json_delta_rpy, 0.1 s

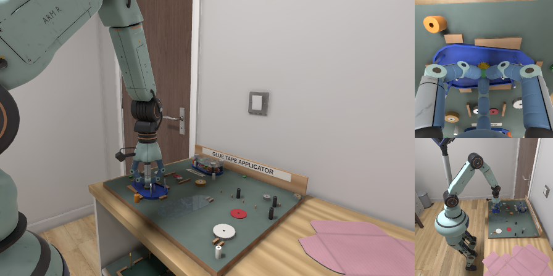R 381 179 32, -1 0 -100, 53 85 0, 8, tips 0 -13 132, 10 6 132, -10 5 132. Base. Camera 15 -418 357, 72 66 -23, 68 -73 4

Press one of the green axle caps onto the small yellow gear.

{"arm": {"position": {"x": 0.0, "y": 0.0, "z": -3.2}, "grip": 0.00, "thumb": {"thumb_x": 0.0, "thumb_y": 3.0, "thumb_z": -2.6}, "index": {"index_x": -3.5, "index_y": -2.0, "index_z": -4.1}, "middle": {"middle_x": 3.5, "middle_y": -2.5, "middle_z": -4.1}}}
